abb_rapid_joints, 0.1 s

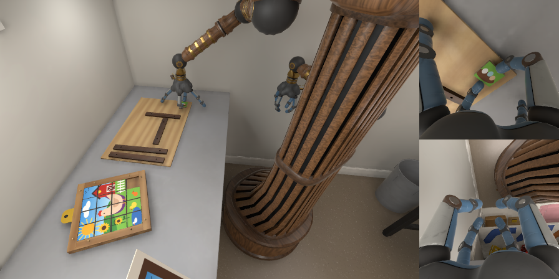R joints -1 -36 1 138 1 -102 -89, 265 -243 23, 0 0 -100, 1 100 0, 50, tips 0 -35 178, 35 0 179, 0 35 179, -35 0 179. L joints -38 81 127 91 -77 -53 76, 643 267 14, 0 0 -100, 74 -67 0, 45, tips 0 33 164, 136 0 165, 0 -31 163, -137 0 165. Torso joints 449. Base. Camera -362 755 785, 59 -41 -70, -56 -83 2
T_ROB_R: MoveAbsJ [-1.3,-35.9,1.0,137.9,0.7,-102.1,-89.0], vmax, fine, tool0;
T_ROB_R: g_MoveTo 49.7;
T_ROB_R: Set_thumb [0.0,-34.6,178.5];
T_ROB_R: Set_index [34.6,0.0,178.8];
T_ROB_R: Set_middle [0.0,34.6,178.8];
T_ROB_R: Set_ring [-34.6,0.0,178.8];
T_ROB_L: MoveAbsJ [-37.5,80.8,127.3,91.4,-77.5,-53.2,76.5], vmax, fine, tool0;
T_ROB_L: g_MoveTo 44.7;
T_ROB_L: Set_thumb [0.0,33.1,163.5];
T_ROB_L: Set_index [136.5,0.2,164.8];
T_ROB_L: Set_middle [-0.3,-31.2,163.2];
T_ROB_L: Set_ring [-137.0,0.0,164.9];
Set_torso [449.4];
Set_base [0.0,0.0,0.0];

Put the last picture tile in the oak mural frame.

T_ROB_R: g_MoveTo 49.3;
T_ROB_R: Set_thumb [0.0,-34.7,178.2];
T_ROB_R: Set_index [34.3,0.0,178.9];
T_ROB_R: Set_middle [0.0,34.3,178.9];
T_ROB_R: Set_ring [-34.3,0.0,178.9];
T_ROB_L: MoveAbsJ [-37.9,81.3,127.1,92.0,-77.6,-53.6,76.4], vmax, fine, tool0;
T_ROB_L: g_MoveTo 30.2;
T_ROB_L: Set_thumb [0.0,32.1,163.5];
T_ROB_L: Set_index [130.5,0.2,168.8];
T_ROB_L: Set_middle [-0.3,-27.2,162.2];
T_ROB_L: Set_ring [-130.8,0.0,169.0];
